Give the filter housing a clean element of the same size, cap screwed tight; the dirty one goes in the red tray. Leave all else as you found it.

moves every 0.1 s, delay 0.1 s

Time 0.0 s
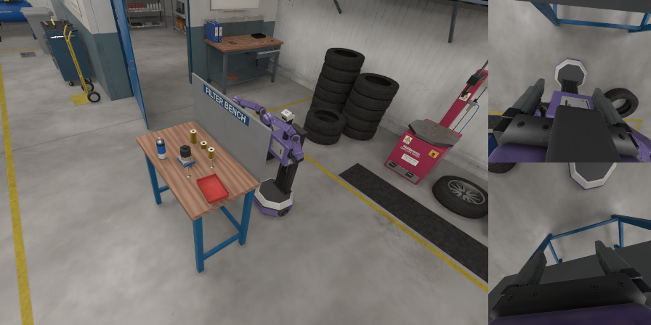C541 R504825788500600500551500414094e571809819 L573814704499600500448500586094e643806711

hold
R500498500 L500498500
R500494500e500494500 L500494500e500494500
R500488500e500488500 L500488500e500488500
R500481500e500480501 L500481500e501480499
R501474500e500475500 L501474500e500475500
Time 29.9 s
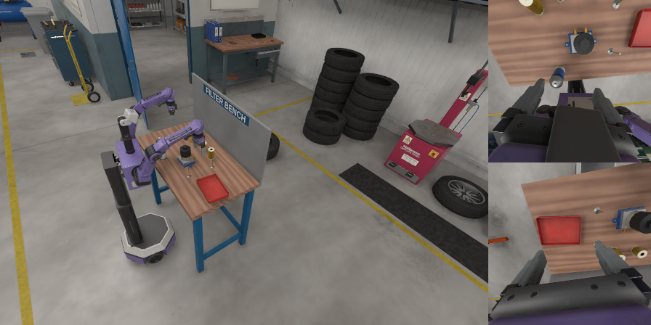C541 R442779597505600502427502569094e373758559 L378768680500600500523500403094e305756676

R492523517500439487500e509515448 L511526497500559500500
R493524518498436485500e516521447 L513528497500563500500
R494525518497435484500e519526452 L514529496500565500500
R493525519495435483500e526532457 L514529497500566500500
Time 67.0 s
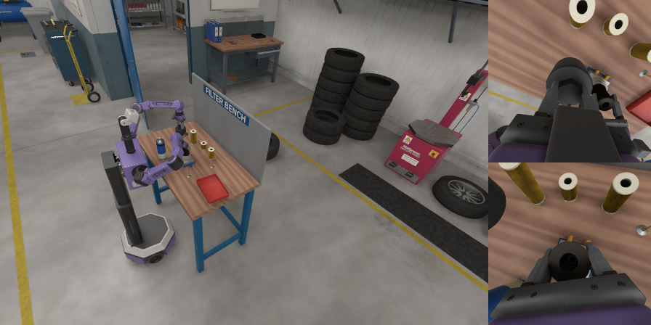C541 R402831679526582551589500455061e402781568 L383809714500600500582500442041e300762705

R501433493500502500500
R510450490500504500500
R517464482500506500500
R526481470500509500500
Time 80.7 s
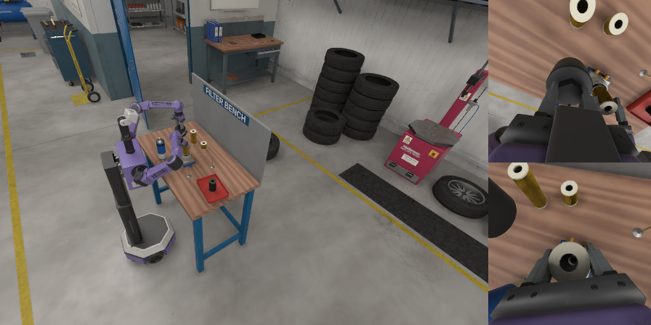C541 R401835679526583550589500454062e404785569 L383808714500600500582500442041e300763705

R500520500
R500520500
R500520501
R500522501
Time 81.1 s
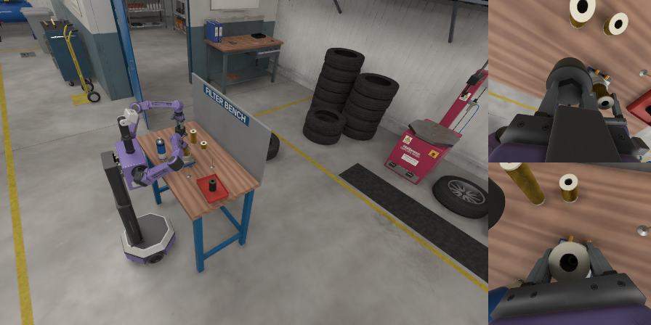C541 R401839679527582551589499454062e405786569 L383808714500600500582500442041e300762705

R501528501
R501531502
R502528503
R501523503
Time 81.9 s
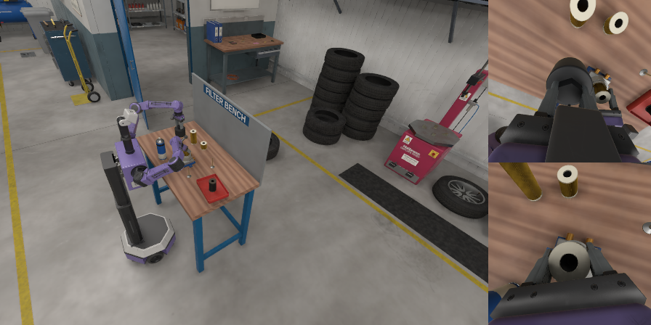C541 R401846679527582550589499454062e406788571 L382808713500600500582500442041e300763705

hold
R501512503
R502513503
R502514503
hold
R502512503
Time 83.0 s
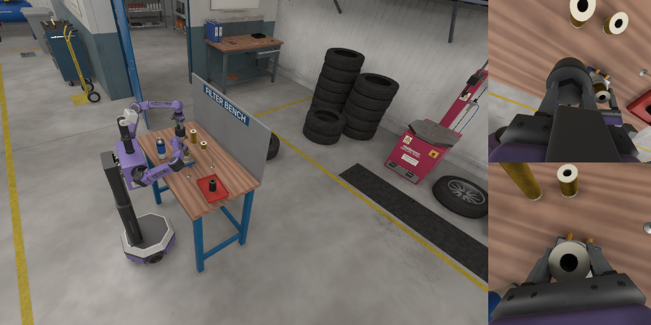C541 R401847679526582550589499454062e406789571 L382808713500600500582500442041e300763705

hold
hold
hold
R499497499500500500532
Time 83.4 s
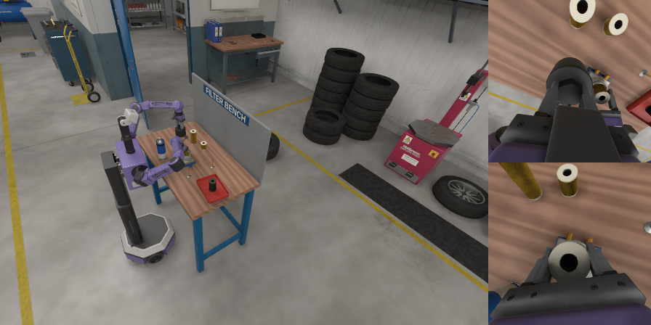C541 R401847679526583550589500454062e406788570 L383808714500600500582500443041e300763705

hold
hold
hold
R500500500
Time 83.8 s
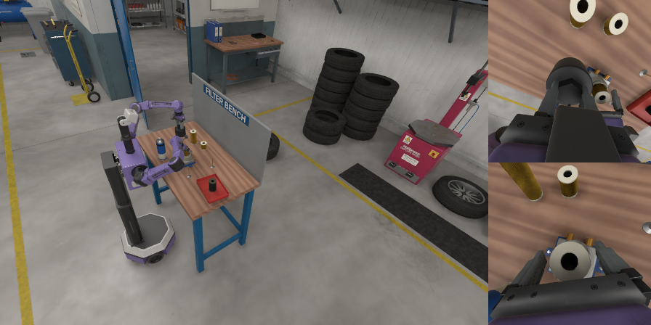C541 R401846679526582550589499454094e406788570 L383808714500600500582500442041e300763705

R500497500
R500492500
R499483500
R499473500
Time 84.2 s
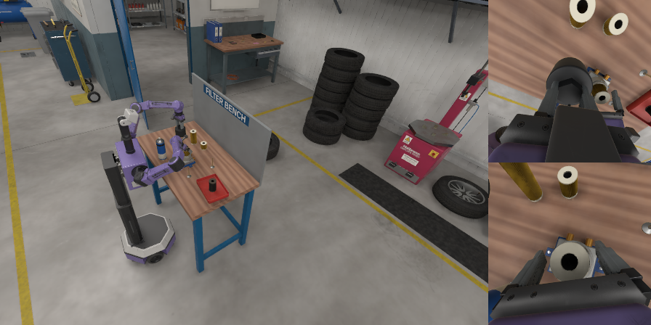C541 R401844679526582550589499454094e406788570 L383808714500600500582500442041e300763705

R500462499
R502454498
R507454495500502500500
R513457491500503500500 L500499499500499500500
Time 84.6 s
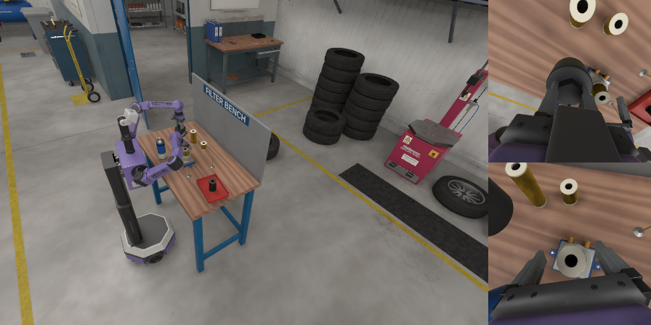C541 R402831678526582550589500454094e403784568 L383808714500600500582500442041e300763705

R524467483500506500500 L502499495500496500500
R534476476500509500500 L504499489500491500500
R546486468500512500500 L509500478500482500500
R553493463500514500500 L514500467500472500500e512492476
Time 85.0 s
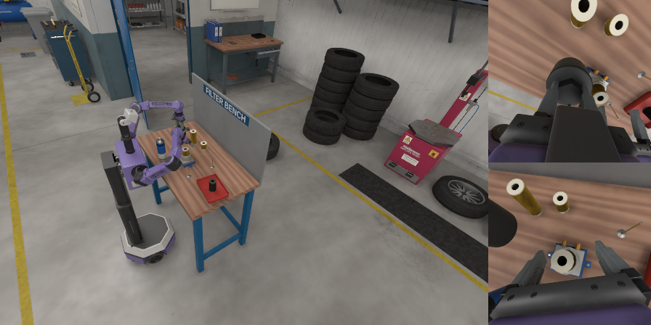C541 R411822672530582548585500447094e402782562 L384808712500600500586500449041e301762703

R557498460500515500500 L519500453500460500500
R559500459500516500500 L524500443500451500500
R559501458500516500500 L526501436500445500500
R559501458500516500500 L527503435500443500500
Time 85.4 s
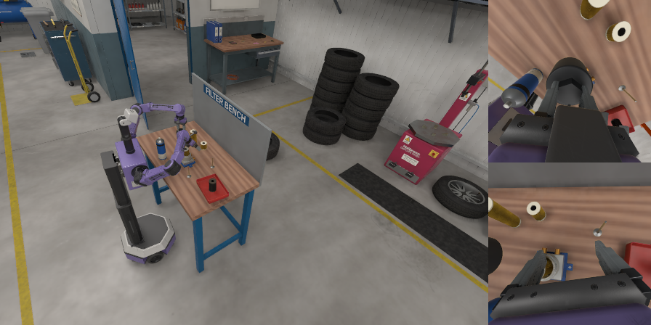C541 R430821660538583542575500433094e403784553 L391809695500600500600500496041e307759690

R558500459500516500500 L524507441500446500500e523501451
R555500461500515500500 L520512450500451499500e519504460
R550500465500514499500 L515519464500460499500e513504470
R541500471500511499500 L510524477500467499500
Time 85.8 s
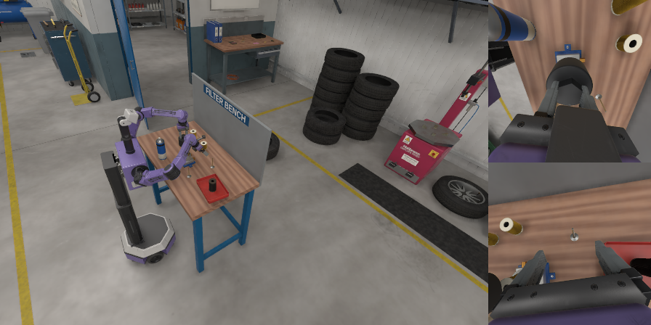C541 R448821647544583536562501422094e403787547 L398812678500600500587500550041e314759675

R530500479499509499500 L505530488500475500500
R520500486 L501533495500480500500
R511500492 L500534498500484500500
R504500497500502500500 L499532500500487500500
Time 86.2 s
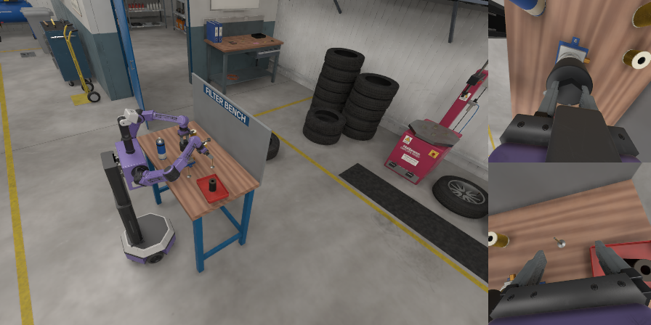C541 R456821641547583532556500417094e403788545 L400822675500600500571500570041e316760670

R501500499 L499528500500490500500
L499523500500493500500
L499517500
L499512500500497500500
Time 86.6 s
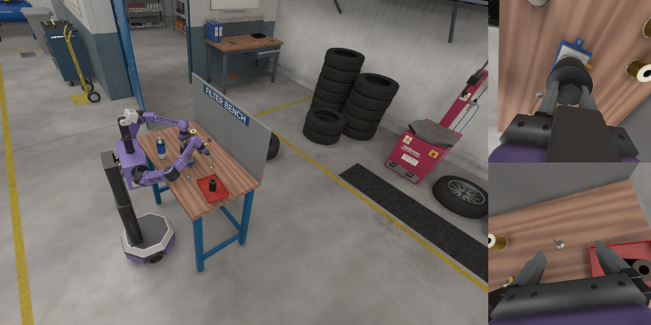C541 R457821641547583531555500417094e403788545 L400831675500600500564500577041e317761668

L499507500500499500500
L500504500
hold
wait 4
R501500501
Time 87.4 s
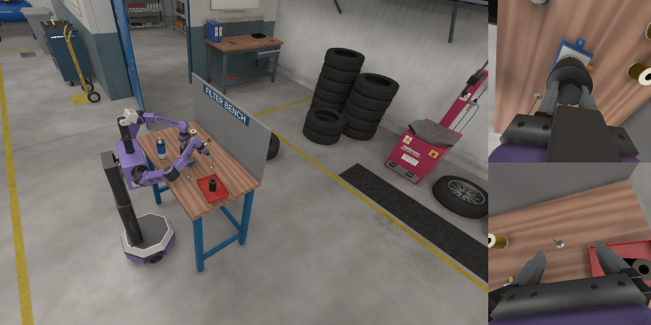C541 R457821641547582531555500417094e403788545 L399832675500600500563500578041e317761668

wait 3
L500505500500508500500
L500505500500517500500
L500505500500533500500
L500505500500546500500
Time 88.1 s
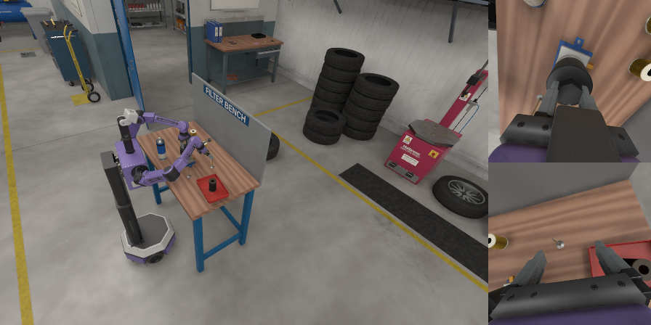C541 R457821641547582531555500417094e403788545 L399832675500600500574500568041e317761670

L500505500500559500500
L500505500500566500500e500502533
L500505500500571500500
L500505500500572500500
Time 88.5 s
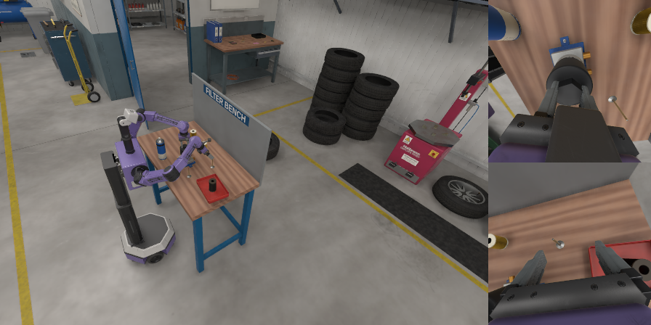C541 R457821641547582531555500417094e403788545 L399832675500600500600500507041e317761679

L500505500499573500500
L500505500499573500500
L500505500499573500500e505513537
L500505500500573500500e506515537
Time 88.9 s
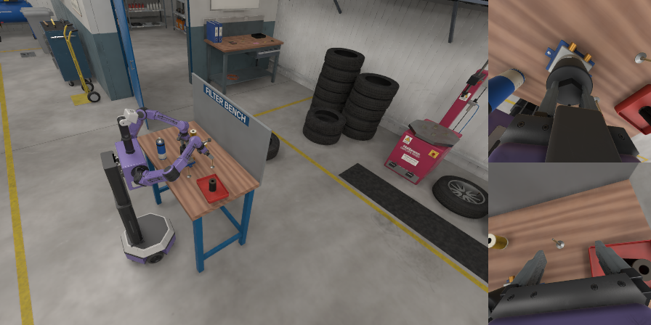C541 R457821641547582531555500417094e403788545 L399832675500600500575500434041e318763689

L500505500500573500500e507517536
L500505500500573501500e507519534
L500505500500573501500e508520531
L500504500500572501500e508522529
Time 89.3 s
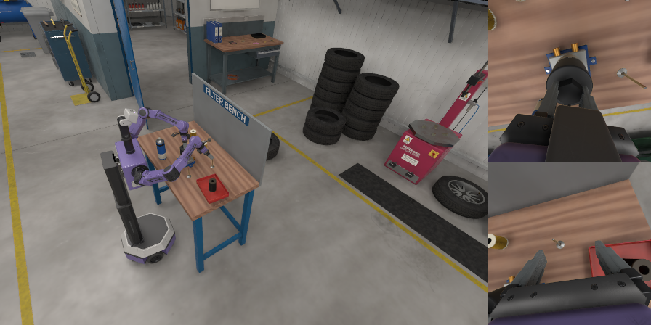C541 R457821641547582531555500417094e403788545 L399832675501600500505500400041e320769700

L500504500500573501500e509523527
L500504500500573501500e509524526
L500504500500573501500e510525524
L500504500500572500500e510526522
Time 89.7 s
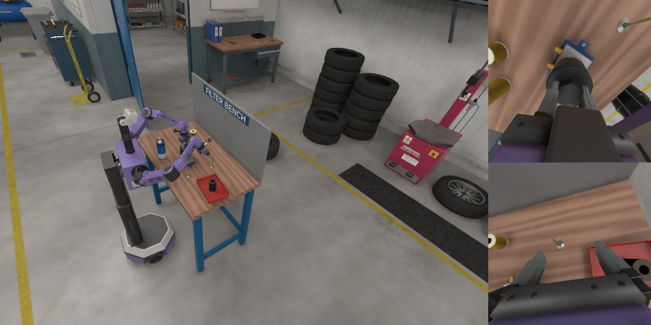C541 R457821641547582531555500417094e403788545 L399832675501600500432500427041e322776708

L500504500500572500500e510527520
L500504500500573500500e510527518
L500504500500573500500e511528517
L500504500500573500500e511528515
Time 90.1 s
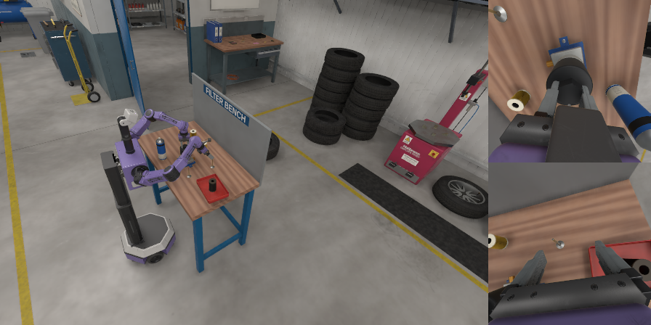C541 R457821641547582531555500417094e403788545 L399832675500600500400500497041e325784714

L500504500501573500500e511529514
L500503500500573500500e511529512
L500503500500573500500
L500503500500572500500
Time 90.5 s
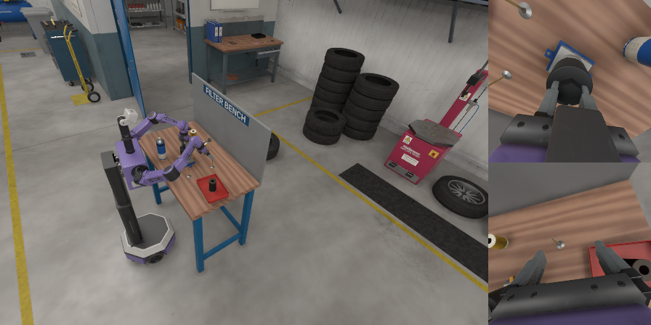C541 R457821641547582531555500417094e403787545 L399832675500600500428500570041e329792718

R500500500 L500503500500572500500e511531507
L500503500500572499500
L500503500500573499500
L500503500500573499500e512532502
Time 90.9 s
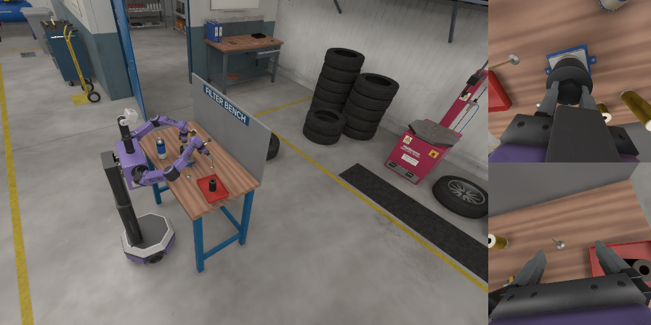C541 R457821641547583531555500417094e403787545 L399832675500600500499500600041e332801719

L501503500500573499500e509525501
L501503500500573499500e507518500
L500503500500573499500
L500502500500572500500
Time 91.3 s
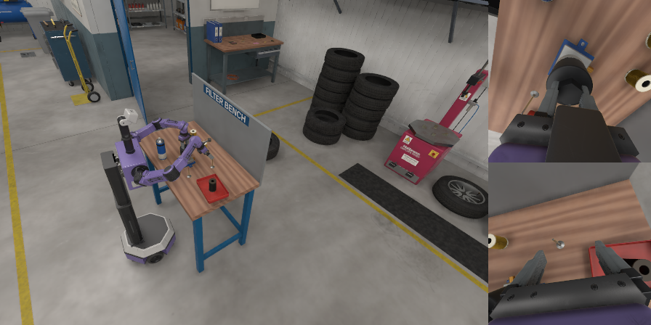C541 R457821641547582531555500417094e403788545 L399832675500600500571500571041e335807719

L500502500500569500500
L500502500499563500500
L500501500499552500500
L500500500499539500500
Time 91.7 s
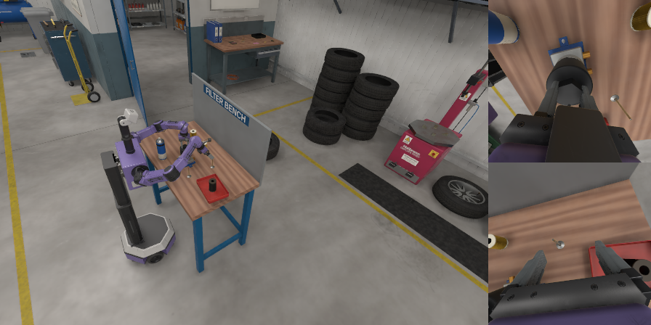C541 R457821641547583531555500417094e403788545 L399833675500600500600500508041e337813718

L500500500499523500500
L500500500499512500500
hold
hold
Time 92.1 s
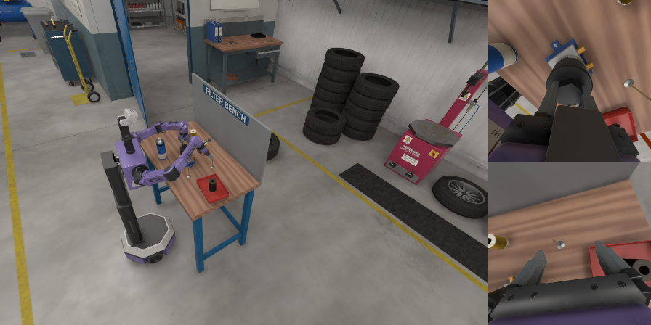C541 R457821641547582531555500417094e403788545 L399833675500600500599500487041e337814718

hold
L500500500499500500518
hold
hold
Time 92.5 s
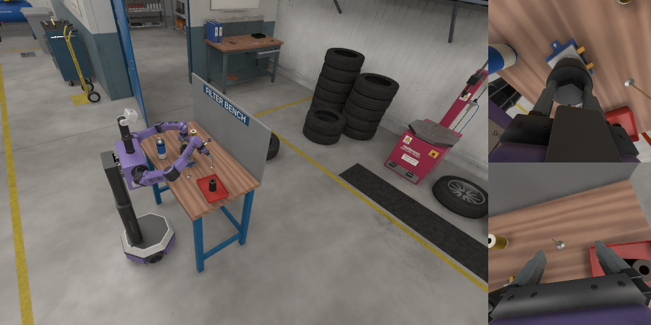C541 R457821641547582531555500417094e403788545 L399833675500600500599500487059e337814718

L500500500
L500500500500499500500
L500500500500492500500
L500500500500483500500
L500500500500468500500
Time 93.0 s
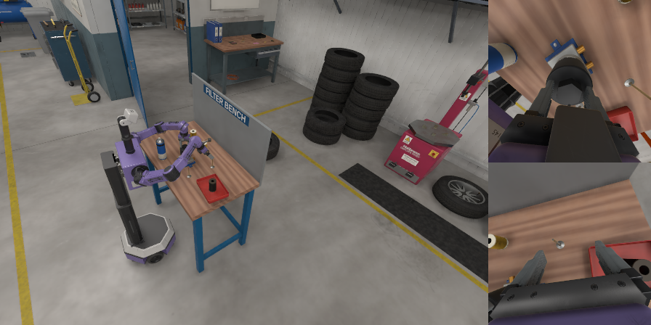C541 R457821641547582531555500417094e403788545 L399833675500600500600500490059e337814718

L500500500500454500500e494486503
L499499500500442500500
L499500500500434500500e491478503
L500499500500430500500
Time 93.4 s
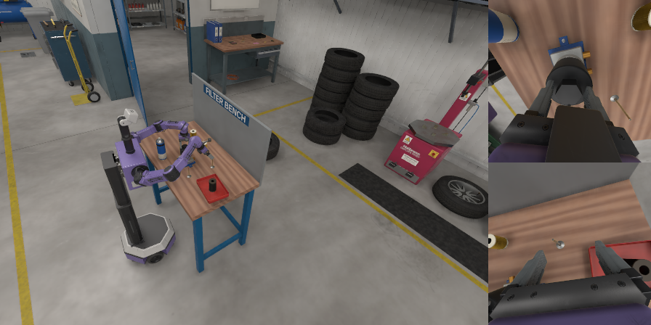C541 R457821641547583531555500417094e403788545 L399833675500600500592500540059e335808719

L500500500500428500500e490475501
L500499500500428500500
L500500500500428500500
L500500500500428500500e489472496
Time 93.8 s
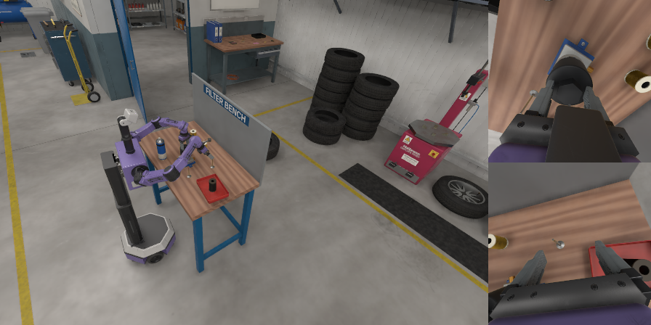C541 R457821641547582531555500417094e403788545 L399833675500600500536500593059e332800719

L500500500500428500500
L500499500500428500500
L500499500500429500500e489473492
L500499500500429500500
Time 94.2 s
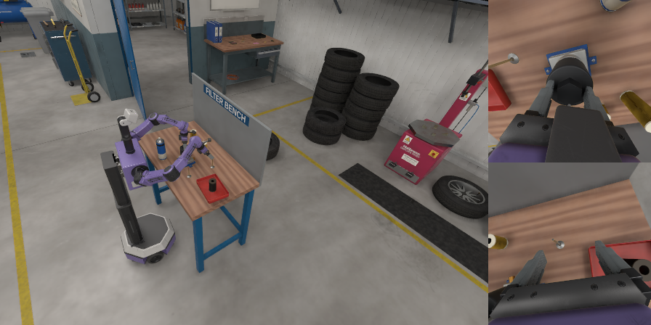C541 R457821641547583531555500417094e403788546 L399833675500600500459500591059e328790717

L499500500500428500500e490475489
L499500500500428500500
L499500500501428500500e490475485
L500499500500428500500
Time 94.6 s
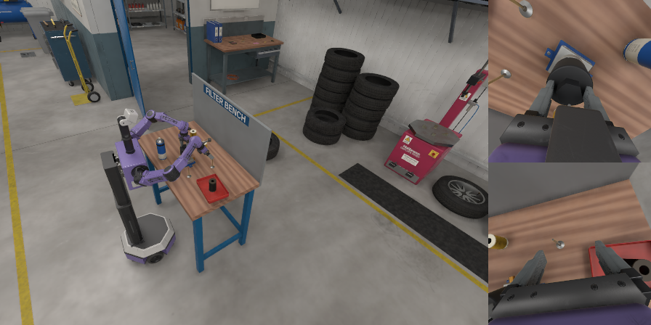C541 R457821641547583531555500417094e403788545 L399833675500600500406500534059e324782713

L500499500500428500500
L500499501500428500500e491476479
L500500500500428500500
L500500500500428500500
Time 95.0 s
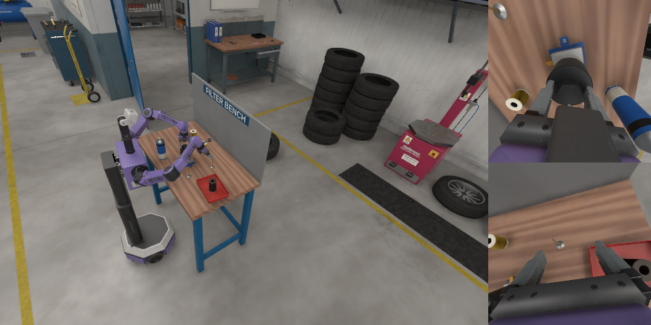C541 R457821641547583531555500417094e403788546 L399833675500600500410500456059e322774706

L500500500500428500500e493480474
L500499500500428500500
L500499500500428500500
L500499500500428500500
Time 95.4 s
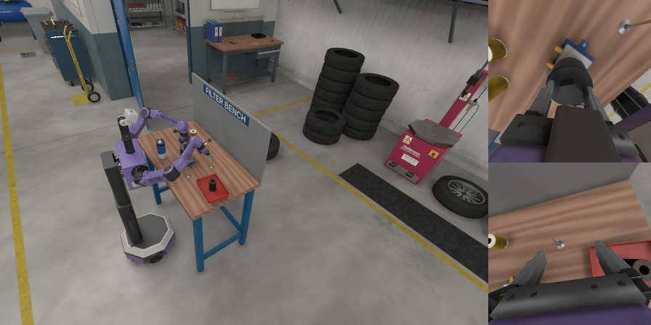C541 R457821641547583531555500417094e403788546 L399833675500600500469500405059e319768697

L500500501500428500500e495485470
L500500500500428500500
L500500500500428500500
L500500500500428500500
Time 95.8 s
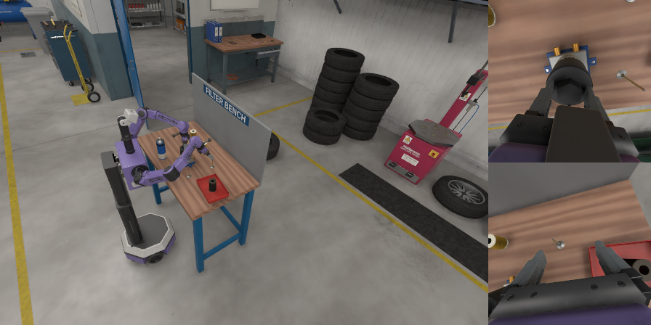C541 R457821641547582531555500417094e403788546 L399833675500600500546500411059e318763687

L500499501500429500500
L500499500500429500500e498495471
L500499500500428500500e499497480
L499500500500428500500e499499489
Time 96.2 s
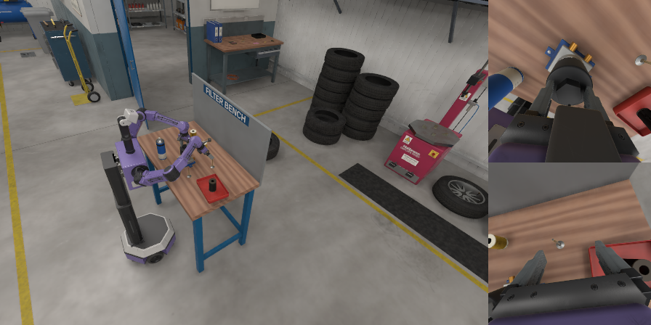C541 R457821641547583531555500417094e403788546 L399833675500600500596500471059e317761677

L499500501500428500500
L499500501500432500500e500500482
L500500500500437500500
L500500499500449500500
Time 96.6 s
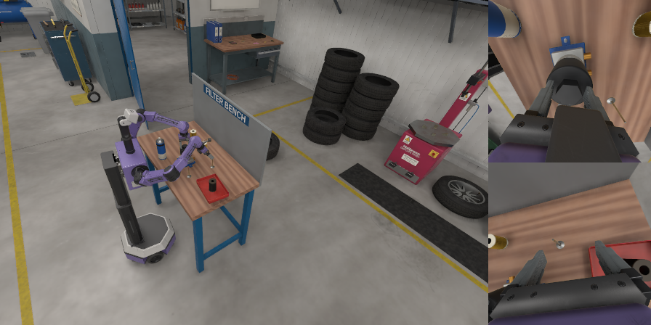C541 R457821641547583531555500417094e403788546 L399833675500600500588500547059e317761672

L500500499500462500500
L500500500500478500500
hold
hold
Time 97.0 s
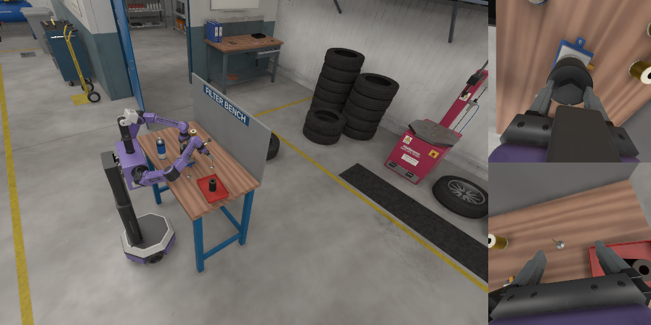C541 R457821641547582531555500417094e403788546 L399833675500600500562500579059e317761668

hold
hold
L500500500500500500460
L500500500500500500460
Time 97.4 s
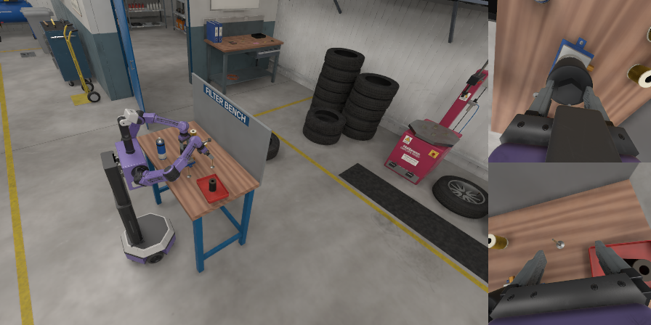C541 R457821641547582531555500417094e403788546 L399833675500600500561500579045e317761667

L500500500500500500460
L500500500500500500490
L500500500500504500490
L500501500500511500490
L500501500500524500500
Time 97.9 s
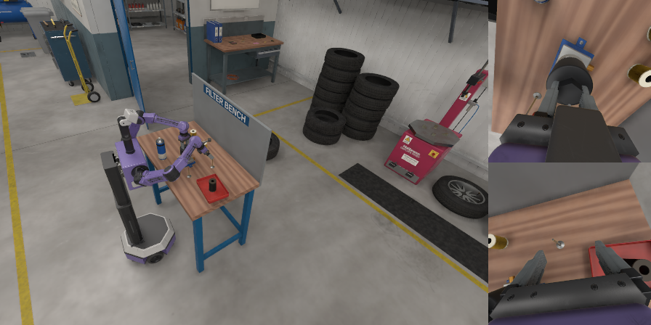C541 R457821641547582531555500417094e403788545 L399833675500600500564500577041e317761668

L500501500500539500500
L500501500500552500500
L500501500500562500500e500500531
L500501500500567500500
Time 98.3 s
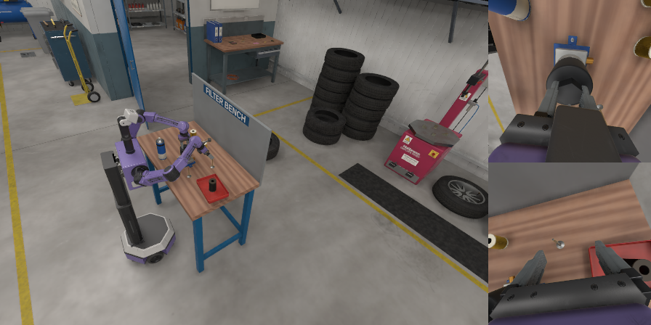C541 R457821641547582531555500417094e403788545 L399833675500600500593500538041e317761674

L500501500500570500500
L500501500500571500500
L500501500500571500500e502509535
L500501500500571500500
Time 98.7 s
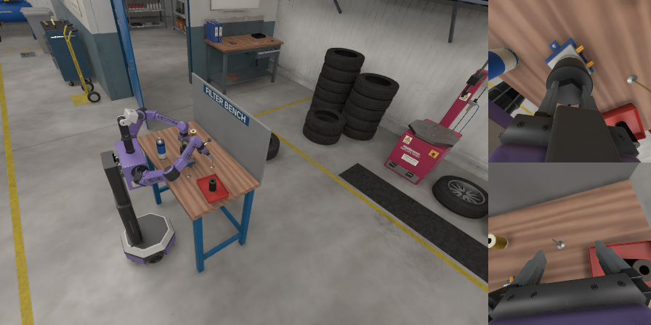C541 R457821641547582531555500417094e403788545 L399833675500600500592500462041e318762685

L500501500500571500500
L500501500500571500500
L500501500500571500500e506516533
L500501500500571500500
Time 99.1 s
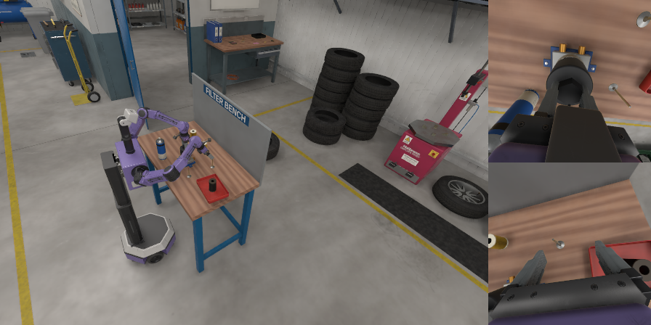C541 R457821641547582531555500417094e403788545 L399833675500600500538500407041e319766695

L500501500500572500500
L500500500500571500500e508521529
L500500500500571500500
L500500500500571500500
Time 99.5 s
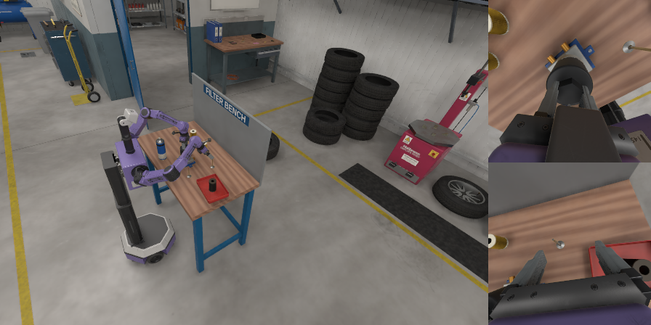C541 R457821641547582531555500417094e403788545 L399833675500600500461500408041e321773705

L500500500500571500500e509525523
L500500500500571500500
L500500500500571500500
L500500500500571500500e510526517
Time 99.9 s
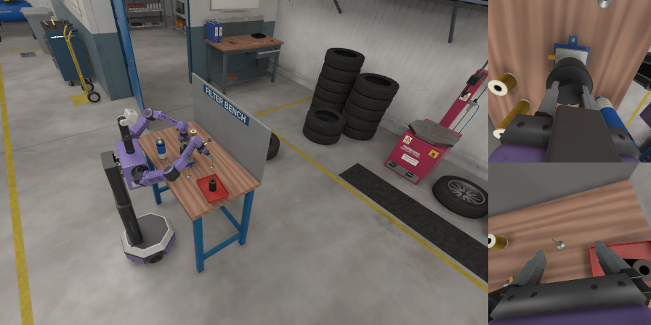C541 R457821641547583531555500417094e403788545 L399833675500600500407500463041e324780712

L500500500500571500500
L500500500500571500500
L500500500500571500500e511527512
L500499500500571500500
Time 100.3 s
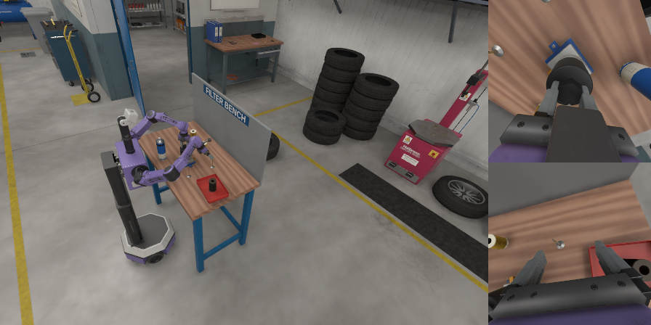C541 R457821641547582531555500417094e403788546 L399833675500600500408500540041e327788716

L500499500500571500500e512529509
L500499500500571500500
L500499500500571500500e512529505
L500499500500571500500
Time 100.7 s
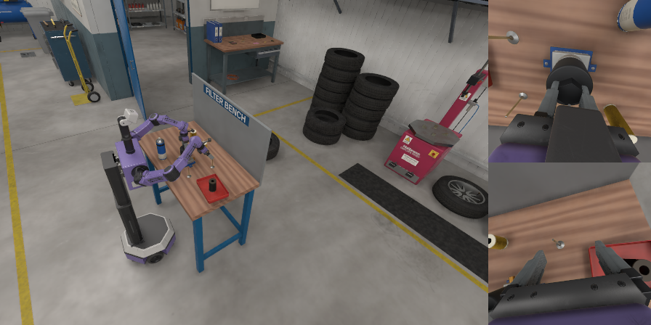C541 R457821641547583531555500417094e403788545 L399833675500600500464500593041e330798719

L500499500500572500500
L500499500500572500500e512528500
L500499500500571500500e509520499
L500499500500559500500
